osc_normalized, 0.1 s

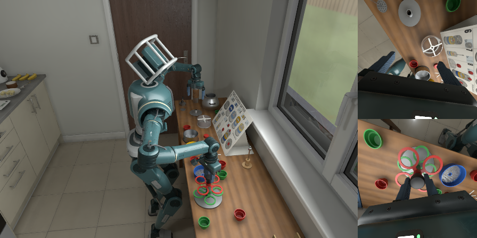R 297 -443 146, -1 0 -100, -47 88 1, 35. L 349 303 233, 0 1 -100, 77 -64 -1, 110. Base. Camera 80 -1322 1057, 7 85 -53, 99 -10 -3

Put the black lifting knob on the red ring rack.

[-0.001, 0.000, 0.000, 0.007, -0.011, -0.339, 0.43, 0.000, 0.000, 0.000, 0.000, 0.000, 0.000, -1.00, 0.000, 0.000, 0.000]
